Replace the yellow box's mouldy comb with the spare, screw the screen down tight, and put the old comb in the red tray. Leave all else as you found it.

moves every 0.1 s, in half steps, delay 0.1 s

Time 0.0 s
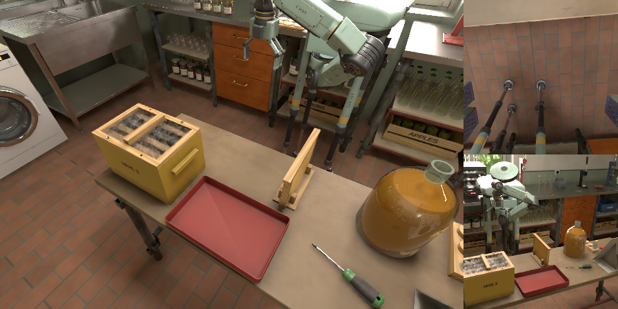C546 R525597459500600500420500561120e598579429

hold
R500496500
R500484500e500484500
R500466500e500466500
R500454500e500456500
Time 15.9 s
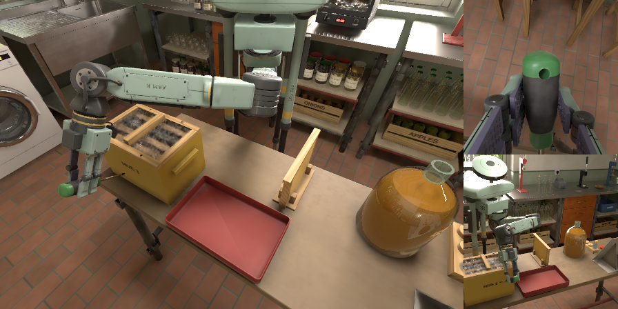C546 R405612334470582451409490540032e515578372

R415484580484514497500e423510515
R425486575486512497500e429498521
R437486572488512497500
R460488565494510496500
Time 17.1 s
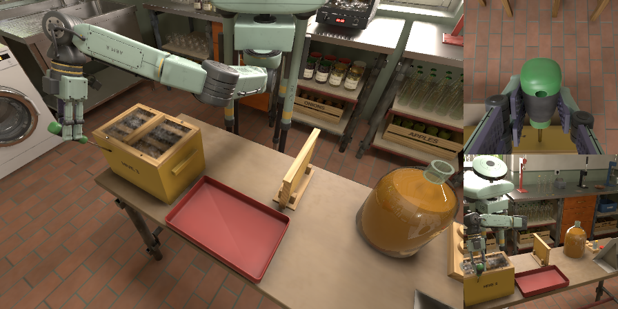C546 R388601370476590463416500554031e488575381

R520484535527500482500
R522486533527500482500e479488517
R522488535527500482500
R522490535527498482500
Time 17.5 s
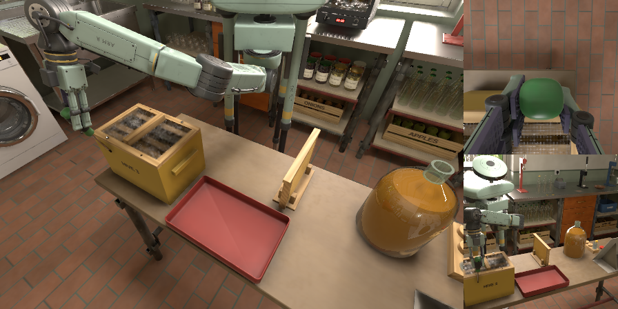C546 R393597377488597481416500554031e484573384

R518490533525500484500
R516486527521500489500
R513476521517498491500
R509464511512492493500
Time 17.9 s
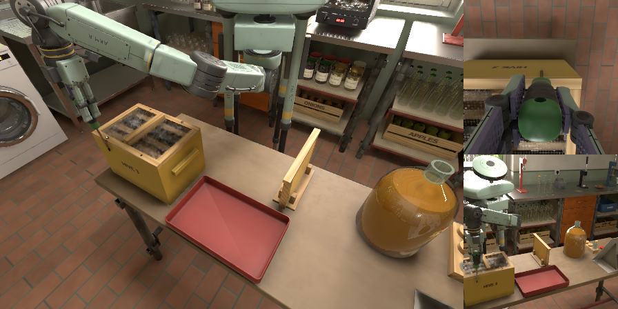C546 R397595383497600495415500553031e481572387

R504456506506486496500e492466527
R504454502502474500500e498458526
R506454500500462502500e502462524
R510462501500456502500e507472516
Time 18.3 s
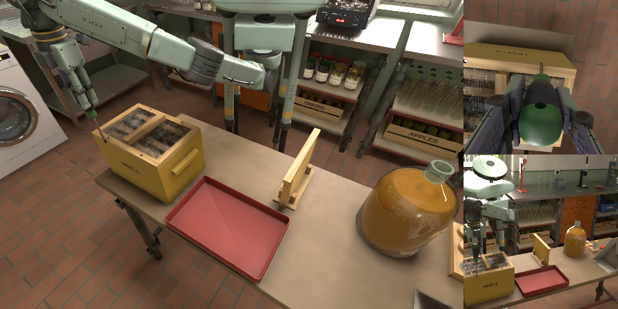C546 R398585384499600500408499539031e479566392

R514474505500456500500e512478505
R516486505500460500500e518486497
R518494507500466500500e520494493
R514498507500476500500
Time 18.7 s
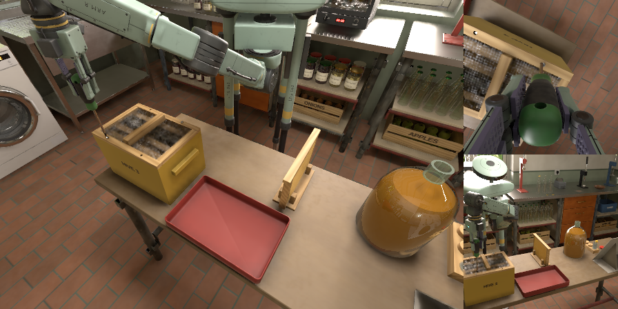C546 R401580385498600499401498511031e481561393

R508498503500486498500
R504498502502494498500
R502500500500498500500
hold
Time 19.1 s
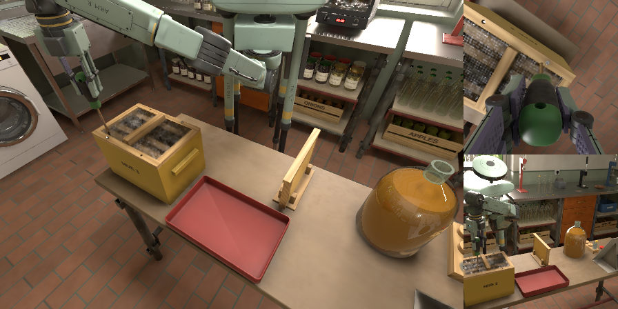C546 R403580386499600500400499499031e483561393

R500500500
hold
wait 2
R498500502500512500500
R494500502500528500500
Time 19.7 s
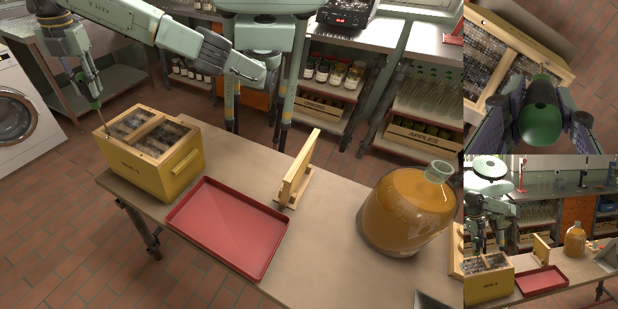C546 R403580386499600499400499499031e484561392

R490498505500552500500
R489498509498572500500e490498507
R487500511496584500500e493496509
R487500511496592500500e489498509
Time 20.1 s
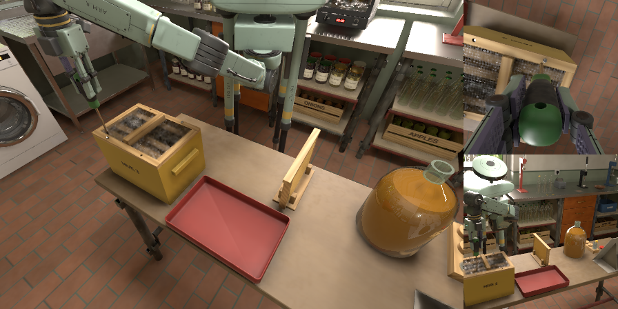C546 R401580387499600499406499535031e482561393

R487500509498588498500e489500509
R489498509498578498500e489500509
R490498507498558500500e492500507
R494500504498538500500
